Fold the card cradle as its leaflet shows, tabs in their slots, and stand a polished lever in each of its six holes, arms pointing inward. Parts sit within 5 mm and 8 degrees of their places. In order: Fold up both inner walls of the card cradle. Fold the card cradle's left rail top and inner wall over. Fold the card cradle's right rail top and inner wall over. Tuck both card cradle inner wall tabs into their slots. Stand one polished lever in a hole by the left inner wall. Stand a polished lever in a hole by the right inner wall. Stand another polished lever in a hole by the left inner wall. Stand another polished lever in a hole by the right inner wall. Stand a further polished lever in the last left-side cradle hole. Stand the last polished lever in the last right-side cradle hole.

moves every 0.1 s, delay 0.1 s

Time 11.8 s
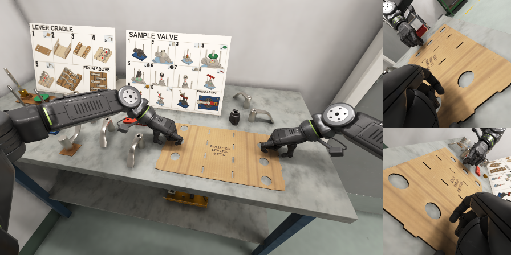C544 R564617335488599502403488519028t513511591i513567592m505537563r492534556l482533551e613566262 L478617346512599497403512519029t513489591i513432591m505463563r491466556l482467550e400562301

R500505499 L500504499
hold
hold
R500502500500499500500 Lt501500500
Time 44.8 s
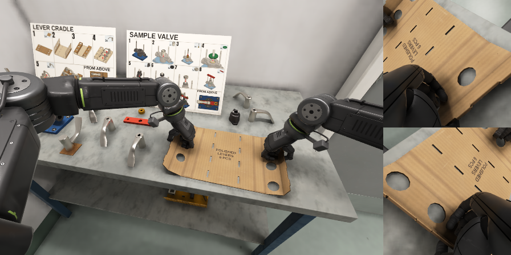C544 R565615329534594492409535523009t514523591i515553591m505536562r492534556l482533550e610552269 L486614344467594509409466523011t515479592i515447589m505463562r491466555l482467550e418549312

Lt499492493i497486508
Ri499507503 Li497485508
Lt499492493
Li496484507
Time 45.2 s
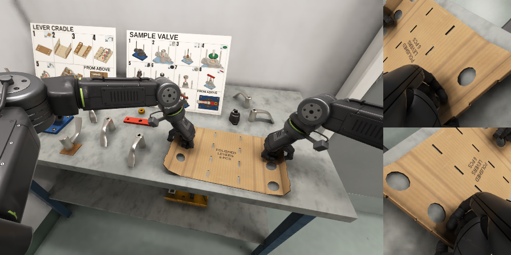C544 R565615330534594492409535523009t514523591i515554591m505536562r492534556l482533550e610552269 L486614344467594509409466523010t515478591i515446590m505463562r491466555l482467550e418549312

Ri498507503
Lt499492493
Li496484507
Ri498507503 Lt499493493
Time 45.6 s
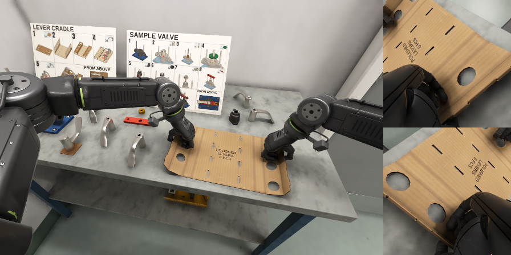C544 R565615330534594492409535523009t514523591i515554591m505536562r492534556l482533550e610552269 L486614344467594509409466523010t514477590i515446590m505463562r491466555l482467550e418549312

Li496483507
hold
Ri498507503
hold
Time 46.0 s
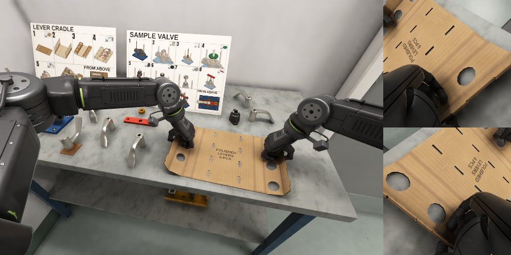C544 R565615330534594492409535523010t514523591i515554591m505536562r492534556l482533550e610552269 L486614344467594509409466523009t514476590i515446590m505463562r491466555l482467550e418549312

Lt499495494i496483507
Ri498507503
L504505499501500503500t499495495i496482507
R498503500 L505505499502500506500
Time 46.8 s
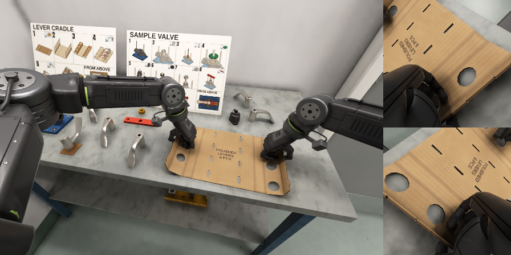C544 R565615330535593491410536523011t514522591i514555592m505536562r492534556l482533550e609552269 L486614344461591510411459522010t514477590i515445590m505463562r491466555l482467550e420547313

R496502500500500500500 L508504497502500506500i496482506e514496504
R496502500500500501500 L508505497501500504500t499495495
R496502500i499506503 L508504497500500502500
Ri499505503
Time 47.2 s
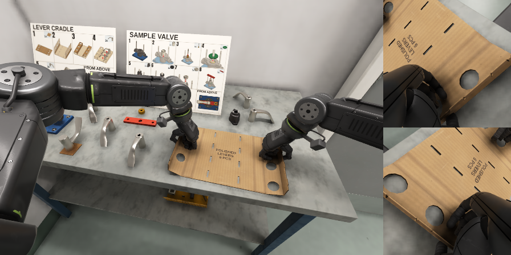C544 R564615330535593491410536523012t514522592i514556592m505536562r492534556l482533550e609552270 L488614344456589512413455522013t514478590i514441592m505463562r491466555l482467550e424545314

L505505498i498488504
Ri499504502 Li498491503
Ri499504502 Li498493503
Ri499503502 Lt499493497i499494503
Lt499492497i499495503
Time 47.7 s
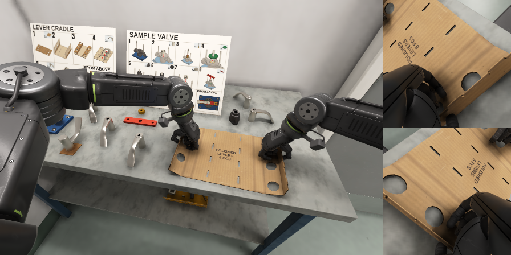C544 R563615330535593491410536523013t514520592i514556593m505536562r492534556l482533550e609552270 L489613344457589511413455522016t514479589i513438594m505463562r491466555l482467550e424545314

Rt501508498 Lt499491497i499496502
Ri499503501 L502505499500500500500t499490497i499497502
R496502500500499501500i499502501 L502504499499500498500t499489497i499498502
R495502501501499502500 L503504499499499495500i499499502
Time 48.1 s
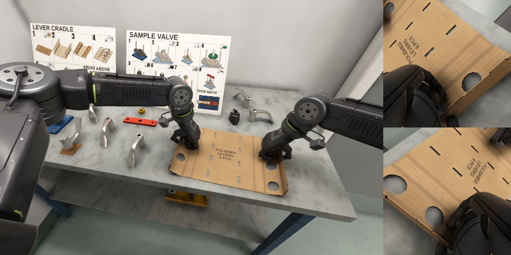C544 R563615330535593491410536523013t514520592i514556592m505536562r492534556l482533550e609552270 L489614343457590511413456521017t514481589i513439593m505463562r491466555l482467550e424545314

R493502501501498503500 L504504499498499493500t499488496i499500501
R493502501t501509497 L504504499498499493500t500487496
R493502501500498502500i500501500 L505504499498499495500i500501500
Ri500499499 Lt500486497i500502499
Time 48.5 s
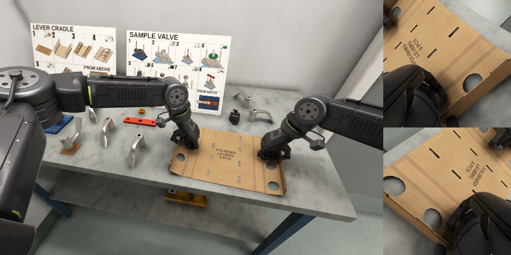C544 R562615330533594492408533522015t514519592i514558593m505536562r492534556l482533550e609553270 L489614343463593509410462521017t514481590i513440594m505463562r491466555l482467550e422547314

Ri500497498 L505503498i501503498
Lt500486498i501503498
R498502500t500511497i500498499
Ri500499500 Li500501499
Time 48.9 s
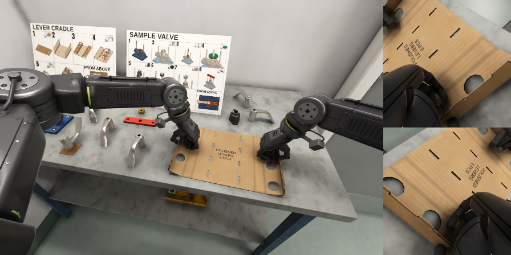C544 R562615330532594493408533521015t515518592i514555592m505536562r492534556l482533550e609553270 L489614343465593508409464521017t514483591i514443592m505463562r491466555l482467550e421548313

Rt500511497 Lt500485497
hold
hold
hold
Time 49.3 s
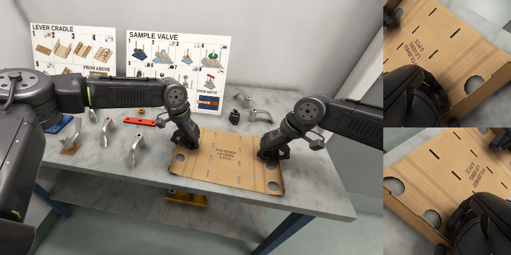C544 R562615330532595493408533521014t514519591i514555592m505536562r492534556l482533550e609553270 L490614343465593508409464521017t514483592i514444592m505463562r491466555l482467550e421548313

hold
hold
R495502501501500502500 L504502499500500498500
R493502501501500504500 L505502498500500497500
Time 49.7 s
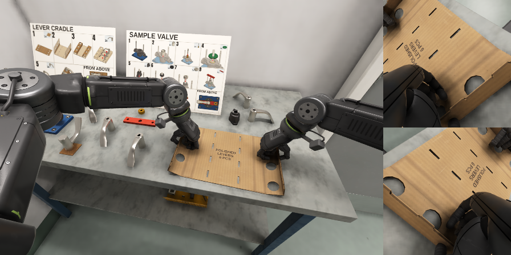C544 R562615330532595493408533521013t514519592i514555592m505536562r492534556l482533550e609553270 L490614343465593508409464521017t514483592i514444592m505463562r491466555l482467550e421548313

hold
L504503499499501498500
R498502500500500503500 L501503499499501496500
R501501499501500504500 L498502500498501494500
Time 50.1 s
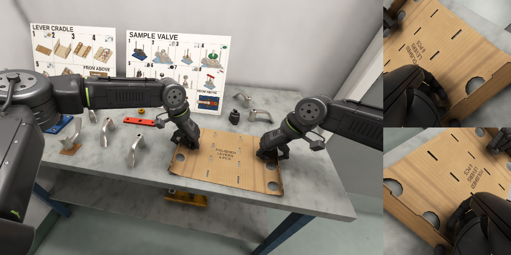C544 R561615330529596493407530522015t514518593i514555592m505536562r492534556l482533550e609554269 L490614343467594508408466521018t514484593i514444592m505463562r491466555l482467550e420548313

R504500498501500505500 L496501500498500493500
R505499498501500505500 L494499501498500492500
R504496498502500507500t500510497 L496497500498500491500
R502494499502500508500 L497495500497500489500
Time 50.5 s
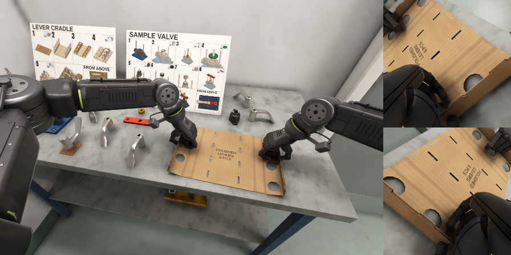C544 R562615330524597494406525522011t514521591i514555592m505536562r492534556l482533550e611555267 L488614343474596507406474522012t514479592i514444592m505463562r491466555l482467550e417550311

R502493499502500509500 L497495500497500488500t500491497
R503494498502500510500 L496495500497500488500t500493498
R505494498503500511500t500505499 L494495500497500488500t500495498
R508494497503500512500 L493494501497500488500t500497499
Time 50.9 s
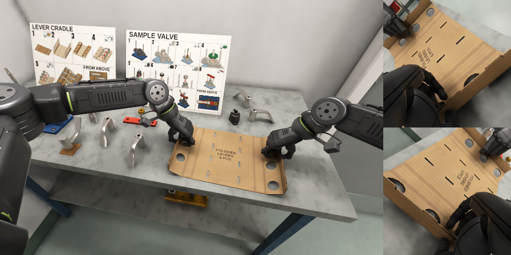C544 R563613329514599497404515523007t514526590i514555592m505536562r492534556l482533550e613556263 L487612343487599504403486522007t514473590i514444592m505463562r491466555l482467550e411552309

R509491497504500514500t500502500 L492492501497500486500t500499500
R509489497504500516500t500501500 L491489501496500484500t500501500e483508490
R508486497504500519500t500499500e509507483 L492486500496500482500t500504501
R506485497504500519500 L493485500496500482500t500505501
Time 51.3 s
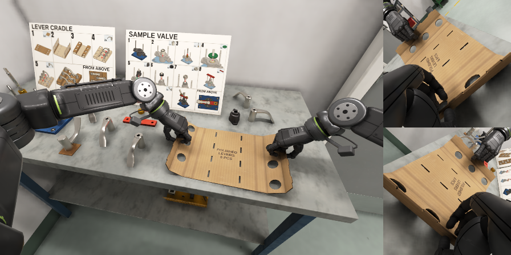C544 R565610329499600501403499523005t514528590i514555592m505536562r492534556l482533550e616558258 L485609344502600500403503523006t514472589i514444592m505463562r491466555l482467550e406555306

R505488498503500515500t500498500r500500499 L495488500497500487500
hold
Rt500498500
Rt500499501
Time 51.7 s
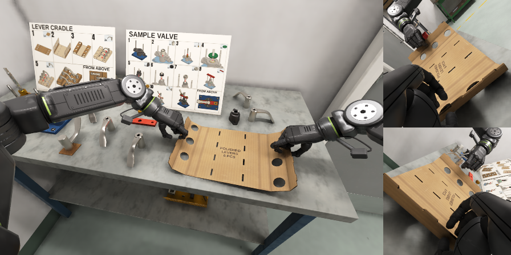C544 R566606328483599504404483523007t514526590i514555592m505536562r492534555l482533550e618560254 L484606344516599497404516522011t514477590i514444592m505463562r491466555l482467550e402557303

Rt500499501 L500499499500500499500
hold
hold
R488492504500501497500t500497500i500503500 L499499490500501499500t500503500i500498500
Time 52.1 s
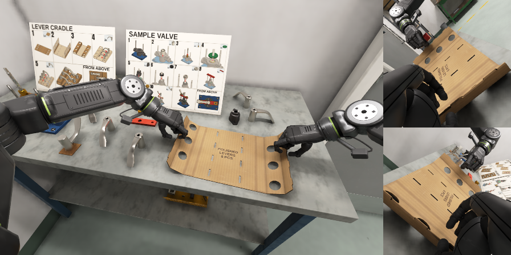C544 R566606328483598504404482523008t514524591i514555592m505536562r492534555l482533550e618560254 L484606344517598496404517522011t514477590i514444592m505463562r491466555l482467550e401558303

R476487509499502494500t499492500i499508499 L499498480499501497500t499509501i499492500
R461490513498502491500t499488501i498512500 L498496473499501496500t498513501i498487500
R450499513498502490500t499490501 L496496470499501496500t499515506i499484506
R445509513498501489500t499494500e474490539 L496496470499501496500t499511505
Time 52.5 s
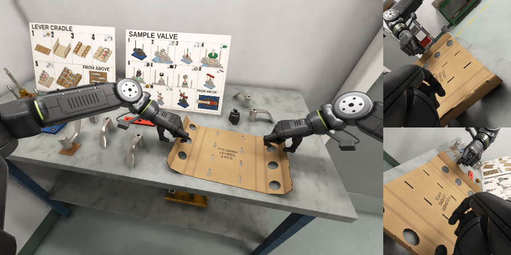C544 R559604331489599502404489524023t513515591i513564592m505536562r492534555l482533550e616558258 L484605338520598496405520523027t513487592i513433592m505463562r491466555l482467550e399558301

R447517513498501490500 L497497470499502496500
R461524509 L500504475499501498500t500503502
R476527505t500500499 L503513480500501502500i500500501
R489529502 L506523486501501506500
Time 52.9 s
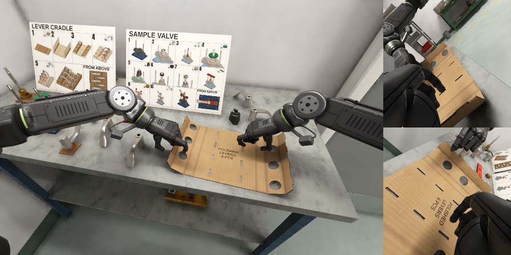C544 R544609335499600500403499525028t513511591i513567592m505536562r492534555l482533550e608556270 L484605329523597495406523524040t512496597i513424598m505463562r491466555l482467550e394559296

R496527500 L508528491502501509500
R499523499 L512526494503500511500e516498514
R500518499 L514520495503500512500e520493517
R500511499 L515512495
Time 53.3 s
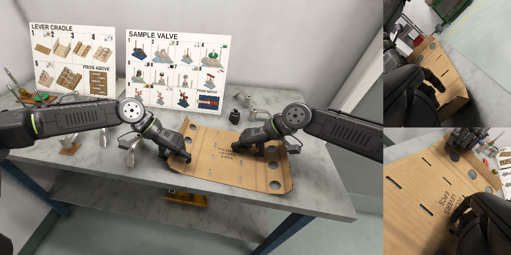C544 R542618336499600500403500526027t513511590i513567591m505536562r492534555l482533550e606560272 L486614327513599497404514525040t513497598i513425599m505463562r491466555l482467550e396560298

Ri500501500 L514506496501500503500
L512501497499500496500
Rt501499501 L510499498498500490500
L508497498497500486500
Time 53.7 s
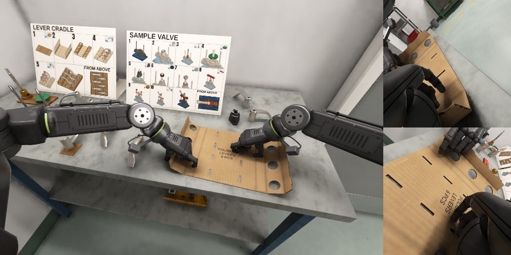C544 R542618337500600501403500526027t512512590i513567591m505536562r492534555l482533550e606561273 L490616326511599497404511525041t512498597i513425599m505463562r491466555l482467550e400559302

Ri500501501 L507496499496500484500
Rt501498500 L505496499496500485500
Rt500498500 L504496500496500487500
Ri500501502 L503497500498500491500
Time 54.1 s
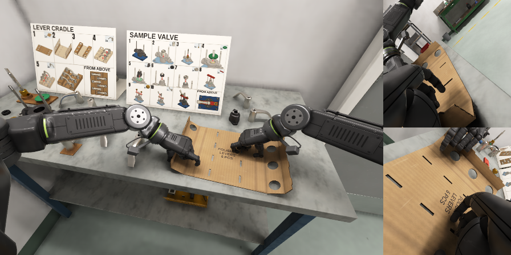C544 R542618337500600501403500526027t513512590i513567591m505536562r492534555l482533550e606561273 L493614326526596494407527525041t512497597i513425599m505463562r491466555l482467550e398564301

Rt501498501 L502497500499500494500
L502494500
R501509498i499502502 L503491499
L504488499t501498500
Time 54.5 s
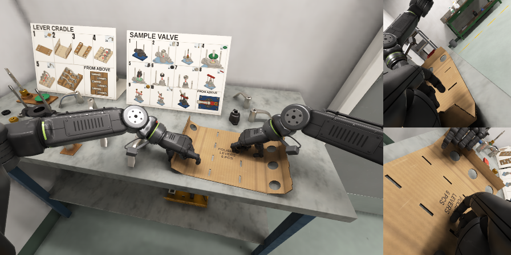C544 R542618337500600501403500526028t513511591i513566591m505536562r492534555l482533550e606561273 L494613325533594492409534524041t512497597i513425599m505463562r491466555l482467550e397566299

R501509498t500499500 L504486499
Ri499503501 L505486499
L506486498
Ri499503502 L505489499
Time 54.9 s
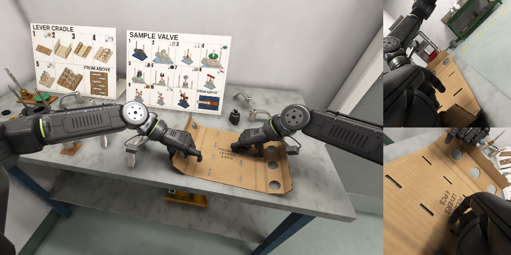C544 R542618337500600501403500526028t513511590i513567591m505536562r492534555l482533550e606561273 L495609325533594492409534524040t513497598i513425599m505463562r491466555l482467550e397565299

Ri499504502
Lt500499499
Rt501499500 Lt499499499
hold
Ri499504503
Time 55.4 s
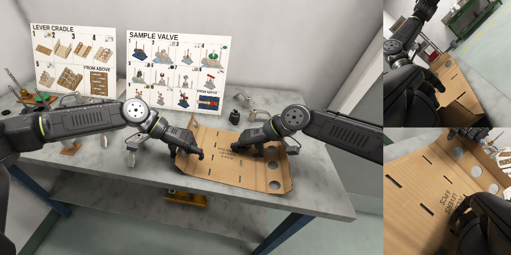C544 R542618337500600501403499526028t513511590i513567590m505536562r492534555l482533550e606561273 L496607325533594492409534524041t513497597i513425599m505463562r491466555l482467550e398564300

Rt501499501 L501499499
Ri499505503 L503495499
L505491498e504493504
L508489498t499499500
L509488498
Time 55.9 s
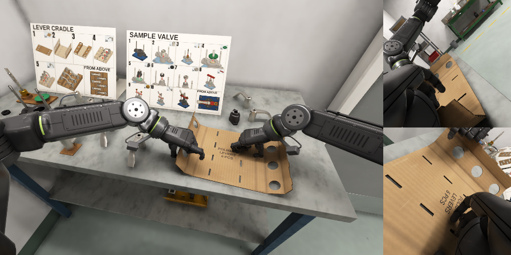C544 R542618337499600501403499526028t513511591i513567591m505536562r492534555l482533550e606561273 L496606325533594492409534524041t513497597i513425599m505463562r491466555l482467550e398563300

Ri499506503 L511488498
L511489497t499497499
Rt500499500 L513490497
L513491496
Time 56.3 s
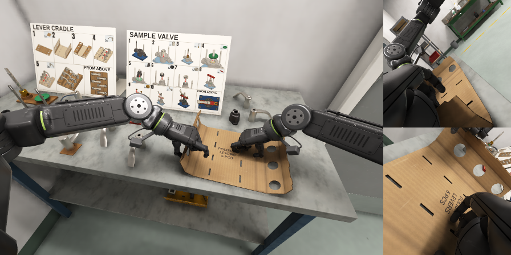C544 R542618337499600501403499526028t513511591i513567591m505536562r492534555l482533550e606561273 L499602324533594492409534524041t513498598i513425599m505463562r491466555l482467550e399561302

Rt501498500 L514493496500499500500t499497499
Ri499506503 L515495497500498501500
L516497498500495503500
Ri498507503 L516499498501492506500
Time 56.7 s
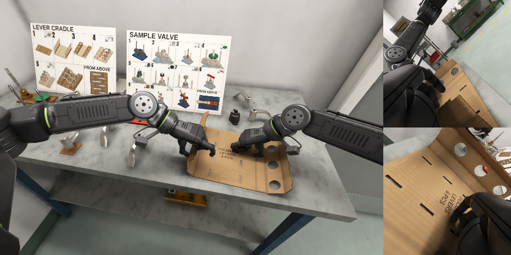C544 R542618337500600501403499526028t513511590i513567591m505536562r492534555l482533550e606561273 L503600323533594492409534523040t512497597i513425599m505463562r491466555l482467550e402560303

Re499504500 L516501499501488507500e512477508
L516503500501486508500
L515504501501482507500t500498500
Ri499508503 L513504502501479507500
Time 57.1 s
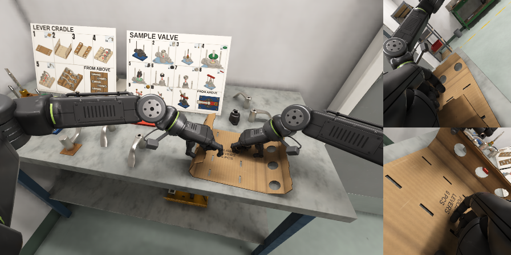C544 R542618337499600501403499526028t513511590i513567591m505536562r492534555l482533550e606561273 L508601323527596496405527513040t512497597i513425599m505463562r491466555l482467550e405554306

L511505504501476506500
L509505504500475504500
L507505505500475502500
Rt502498501 L505505505500475500500t501499501
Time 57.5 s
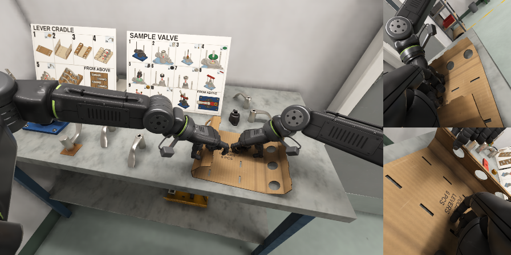C544 R542619337499600501403499526028t513511590i513567591m505536562r492534555l482533550e606562273 L511602324519598503403519489039t512496597i513425599m505463562r491466555l482467550e410544308

Ri498508503 L502504506501475498500t501500501
L499504507502475495500
Ri499509502 L496503507504476492500
L493502507506478489500t502500501
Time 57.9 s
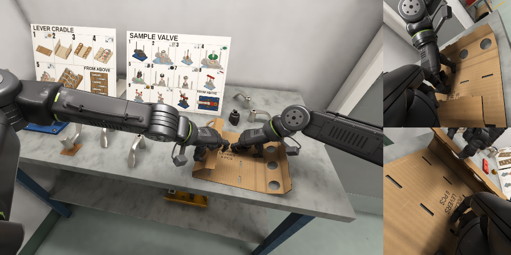C544 R542619337499600501403499526027t513512591i513567592m505536562r492534555l482533550e605562273 L512603326518598508409520464039t512496597i513425599m505463562r491466555l482467550e411546309

Rt501497500 L489503506507485486500
L487504506508492486500t501500501
Rt502497500 L486507506506498490500
L488509507503502496500t501500500e485507490
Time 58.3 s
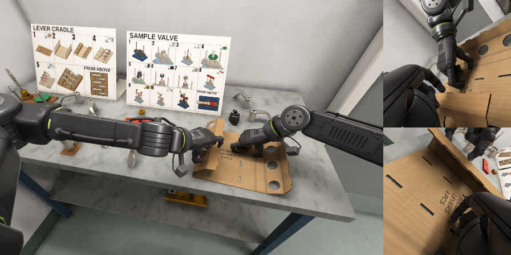C544 R542619337499600501403499526028t513512590i513568591m505536562r492534555l482533550e605562273 L510604328528594518421534449040t513496598i513425599m505463562r491466555l482467550e405557306

Rt502497500 L491511509499505502500e496490498
Rt502497500i498507502e499505501 L494511510496506507500t501501500e505479504
L495512511495507510500e511473507
Ri499507502 L495512512494508511500i499502500e515470508
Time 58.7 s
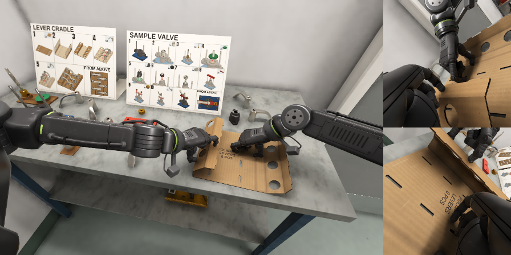C544 R542618337499600501403499526028t513511590i513568591m505536562r492534555l482533550e606561273 L507605330530594518419535453041t513497598i513423598m505463562r491466555l482467550e402555304

L496513512494510511500i499504500
Rt503496500i499506502 L496513513495511510500t499500500i498505500
L497511512497508507500t497500500
Li498506500
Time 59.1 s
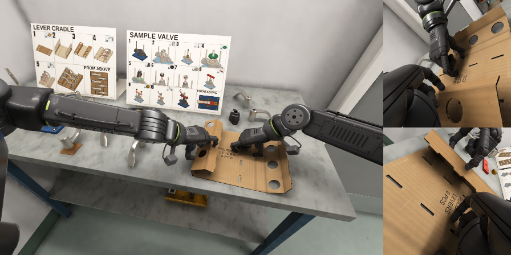C544 R542618337499600501403499526028t512512590i513569591m505536562r492534555l482533550e606561274 L506608333521597509411523461042t517498597i514422598m505463562r491466555l482467550e407544307

hold
Ri499505502
Rt503496500 Lt499499500i499505501
Li499505501
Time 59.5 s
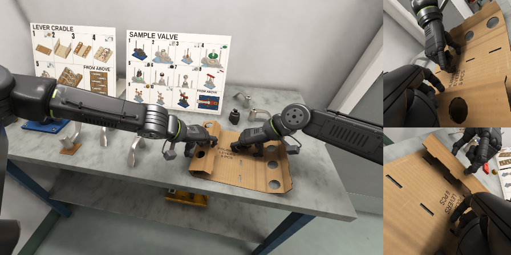C544 R542618337499600501403499525028t513511590i513569591m505536562r492534555l482533550e605561273 L505609334518598507409520465042t513498597i513424598m505463562r491466555l482467550e410540307

hold
Lt500499500
Ri499504502
L499503501500500501500
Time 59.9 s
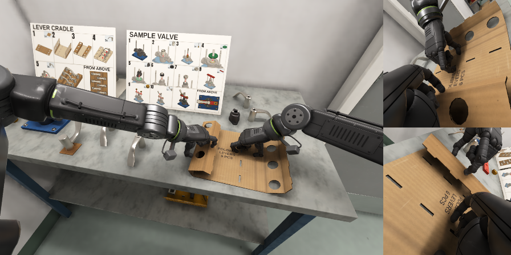C544 R542618337499600501403499525028t513511590i513569591m505536562r492534555l482533550e605561273 L505609334518598508409520465041t512497597i513424598m505463562r491466555l482467550e410540307

Rt503496500 L500503501499505502500t500499500e507492502
L501503502499511502500e512486503
Rt503496500 L502503504500515502500e511493504
L503502505500516502500t500499500i500505500
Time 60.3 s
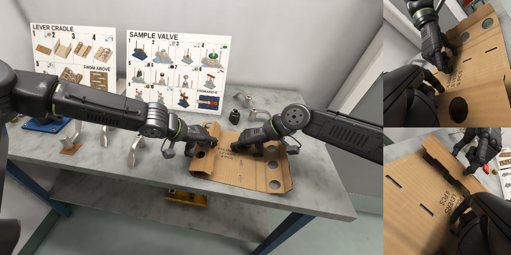C544 R542618337499600501403499525029t513511590i513568591m505536562r492534555l482533550e606561273 L506610334517598506406518471040t512497597i511424598m505463562r491466555l482467550e411539308

L502504504500515503500t501499500i501504500
L501506503499512505500t501500500
Ri498504502 L499508502498508507500i501502500
L497509501498504509500t500501500
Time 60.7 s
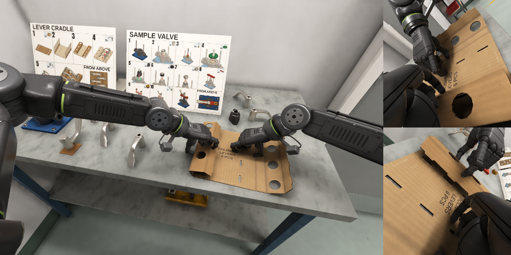C544 R542618337500600501403499525029t513511591i513568591m505536562r492534555l482533550e606561273 L506611335515599503402515486039t513496597i512426598m505463562r491466555l482467550e413542309

L496509501498501508500i501502500
L494508501499498507500
L493506501499496505500i501503501
L492505501500495503500i500504501
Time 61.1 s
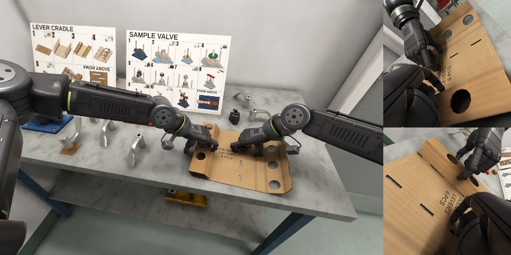C544 R541618337500600501403499525029t513511591i513568591m505536562r492534555l482533550e605561273 L505613336507600501401507487041t513497597i513423598m505463562r491466555l482467550e415542310

hold
Rt504496500i499503502
L497504501i499507500
Li499508500
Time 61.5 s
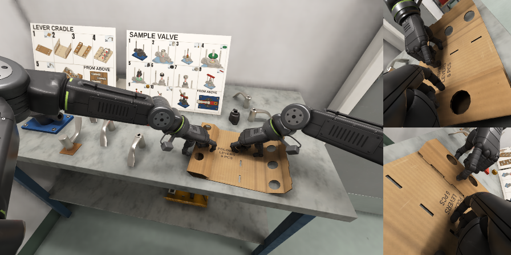C544 R542618337499600501403499525029t513511591i513568591m505536562r492534555l482533550e605561273 L503613336506600502402506483042t513497597i514421598m505463562r491466555l482467550e415540310

Li499509500
hold
Li499510500
hold
